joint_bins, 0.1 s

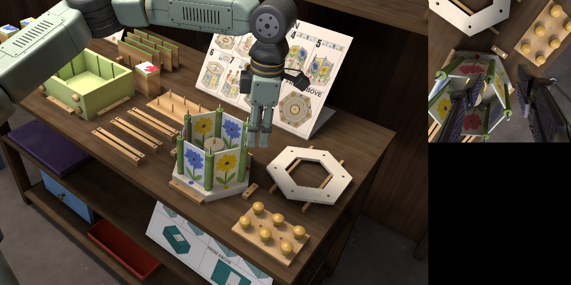R joints 13 106 86 86 74 95 -23, 519 -472 192, -1 0 -100, -98 -21 1, 47. Torso joints 617. Camera -140 -526 701, 75 17 -64, 25 -97 4

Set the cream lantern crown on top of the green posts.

136 126 129 116 131 130 154 161 128
